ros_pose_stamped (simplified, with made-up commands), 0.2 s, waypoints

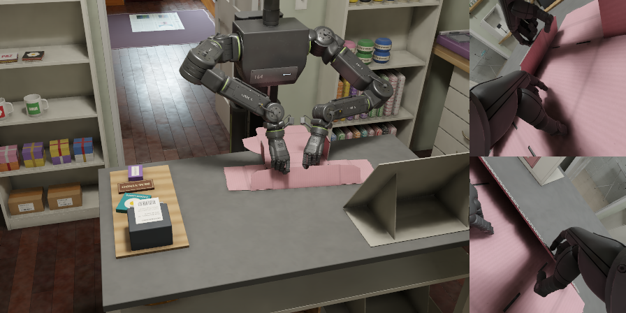R 499 -94 55, -22 -4 -97, 97 13 -22, 29, tips 13 9 91, 14 64 89, 5 36 62, -8 34 55, -18 33 50. L 445 38 13, 0 -1 -100, -77 64 -1, 50, tips 13 4 104, 13 -81 106, 5 -37 62, -8 -34 55, -18 -33 50. Base. Camera 1840 -616 975, -82 22 -52, 25 97 1
right_pose: {position: {x: 0.4993, y: -0.0944, z: 0.0552}, orientation: {x: -0.652, y: -0.750, z: 0.087, w: 0.071}}
right_gripper: {position: 0.0286}
right_thumb: {thumb_x: 0.0129, thumb_y: 0.0091, thumb_z: 0.0909}
right_index: {index_x: 0.0137, index_y: 0.0640, index_z: 0.0892}
right_middle: {middle_x: 0.0053, middle_y: 0.0365, middle_z: 0.0623}
right_ring: {ring_x: -0.0082, ring_y: 0.0335, ring_z: 0.0554}
right_little: {little_x: -0.0178, little_y: 0.0329, little_z: 0.0503}
left_pose: {position: {x: 0.4450, y: 0.0382, z: 0.0135}, orientation: {x: 0.423, y: -0.906, z: 0.004, w: 0.001}}
left_gripper: {position: 0.0504}
left_thumb: {thumb_x: 0.0128, thumb_y: 0.0043, thumb_z: 0.1042}
left_index: {index_x: 0.0134, index_y: -0.0808, index_z: 0.1057}
left_middle: {middle_x: 0.0055, middle_y: -0.0368, middle_z: 0.0623}
left_ring: {ring_x: -0.0081, ring_y: -0.0338, ring_z: 0.0552}
left_little: {little_x: -0.0179, little_y: -0.0328, little_z: 0.0499}
base: {forward: 0.0000, left: 0.0000, turn_left: 0.000}

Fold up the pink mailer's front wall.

right_pose: {position: {x: 0.4775, y: -0.0908, z: 0.0372}, orientation: {x: -0.652, y: -0.753, z: 0.064, w: 0.055}}
right_gripper: {position: 0.0261}
right_thumb: {thumb_x: 0.0128, thumb_y: 0.0087, thumb_z: 0.0916}
right_index: {index_x: 0.0150, index_y: 0.0571, index_z: 0.0874}
right_middle: {middle_x: 0.0051, middle_y: 0.0366, middle_z: 0.0627}
right_little: {little_x: -0.0176, little_y: 0.0329, little_z: 0.0503}
left_pose: {position: {x: 0.4461, y: 0.0400, z: 0.0074}, orientation: {x: 0.424, y: -0.906, z: -0.001, w: 0.001}}
left_gripper: {position: 0.0477}
left_thumb: {thumb_x: 0.0119, thumb_y: 0.0020, thumb_z: 0.1043}
left_index: {index_x: 0.0125, index_y: -0.0821, index_z: 0.1055}
left_middle: {middle_x: 0.0055, middle_y: -0.0368, middle_z: 0.0624}
left_ring: {ring_x: -0.0081, ring_y: -0.0338, ring_z: 0.0554}
left_little: {little_x: -0.0177, little_y: -0.0329, little_z: 0.0499}
